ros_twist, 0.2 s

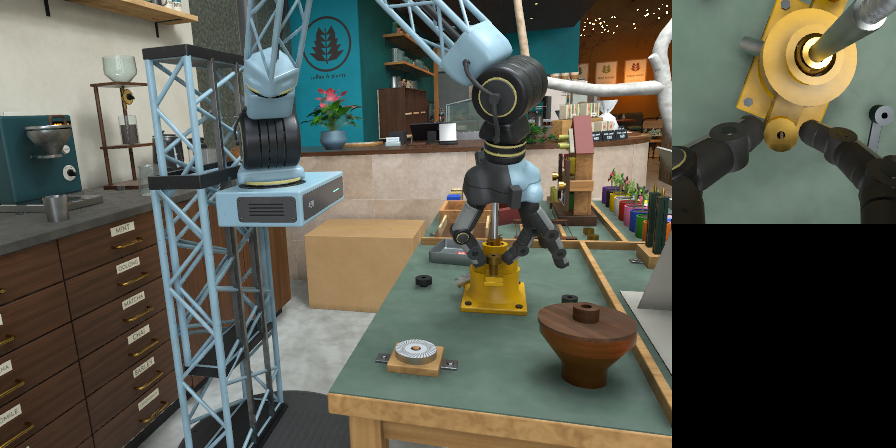R 567 -260 106, -5 30 -95, 96 29 4, 27, tips 0 -28 175, 30 98 175, 0 23 177, -30 99 175. Camera 544 -1109 349, -28 94 -21, 96 27 -6

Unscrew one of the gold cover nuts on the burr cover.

twist: {linear: {x: -0.003, y: -0.002, z: -0.003}, angular: {x: 0.04, y: 0.00, z: -1.82}}
gripper: {position: 0.031}
thumb: {thumb_x: 0.000, thumb_y: 0.000, thumb_z: 0.000}
index: {index_x: 0.000, index_y: 0.000, index_z: 0.000}
middle: {middle_x: 0.000, middle_y: 0.000, middle_z: 0.000}
ring: {ring_x: 0.000, ring_y: 0.000, ring_z: 0.000}
